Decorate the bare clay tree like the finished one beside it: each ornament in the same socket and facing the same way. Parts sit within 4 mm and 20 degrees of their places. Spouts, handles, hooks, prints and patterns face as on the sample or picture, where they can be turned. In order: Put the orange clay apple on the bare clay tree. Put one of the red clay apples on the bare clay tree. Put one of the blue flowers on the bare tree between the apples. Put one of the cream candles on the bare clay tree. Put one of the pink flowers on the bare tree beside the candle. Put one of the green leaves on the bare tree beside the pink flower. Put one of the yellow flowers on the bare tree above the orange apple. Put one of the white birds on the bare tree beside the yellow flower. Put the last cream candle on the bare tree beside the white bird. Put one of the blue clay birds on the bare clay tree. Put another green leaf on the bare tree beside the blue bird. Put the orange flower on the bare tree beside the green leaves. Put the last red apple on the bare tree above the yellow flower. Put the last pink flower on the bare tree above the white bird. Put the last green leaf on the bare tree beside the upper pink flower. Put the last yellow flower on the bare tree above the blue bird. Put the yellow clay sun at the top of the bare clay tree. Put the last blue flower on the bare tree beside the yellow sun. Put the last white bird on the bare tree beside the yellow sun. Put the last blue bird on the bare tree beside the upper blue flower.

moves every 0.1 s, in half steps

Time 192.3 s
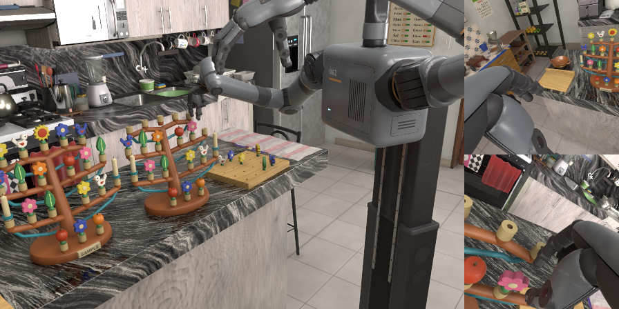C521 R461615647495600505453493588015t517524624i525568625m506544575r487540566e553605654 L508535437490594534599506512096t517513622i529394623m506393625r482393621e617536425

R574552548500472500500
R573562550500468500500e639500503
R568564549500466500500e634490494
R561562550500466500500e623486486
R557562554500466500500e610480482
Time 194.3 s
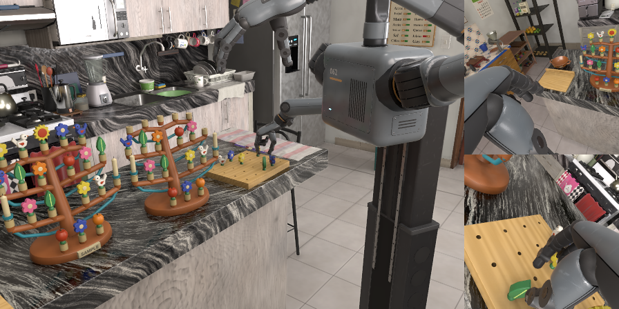C521 R527666682493600498402493516015t517524624i525569625m506544575r487540566e624600630 L509535437490594534599507512096t517513622i529394623m506393625r482393621e617535425

hold
R498514501500496500500t500504500i500496500
R497530504500494500500t500506500i500494500
R497540504t500507500i500494500
R498542501500498500500t500506500i500493500
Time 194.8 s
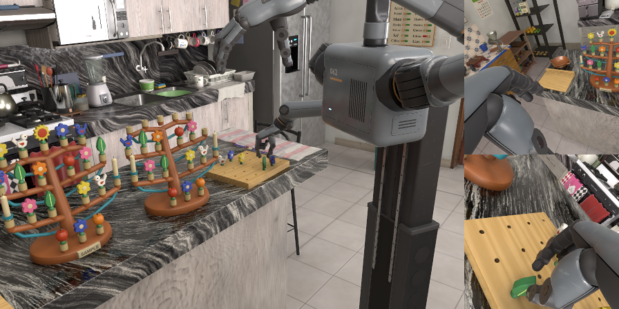C521 R527670682493600498401493513009t517529624i525564625m506544575r487540566e623602631 L509535437490594534599507512096t517513622i529394623m506393625r482393621e617535425

R499532498t500506500i500493500
R500518500t500506499i500493499
Rt500502499i500495499
R500504500t501505498i500495498m500500499
R500504500t501507498i500494498m500500497r500500497
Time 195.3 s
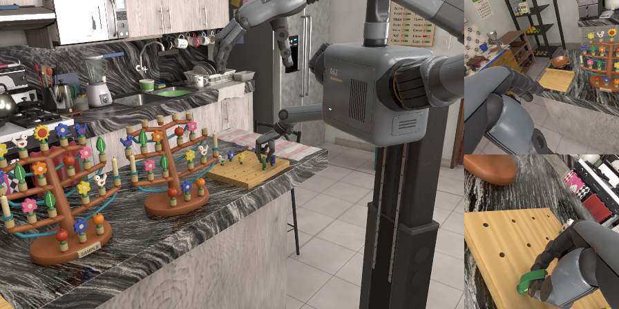C521 R526676682493600498401493513001t517533624i524558625m506544575r487540566e621603631 L509535437490594534599507512096t517513622i529394623m506393625r482393621e617535425

R500502500
R500492500t501506499m500500497r500500497
R497478499m500500497r500500497
R487464496
R472456490500502500500m500500497r500501498
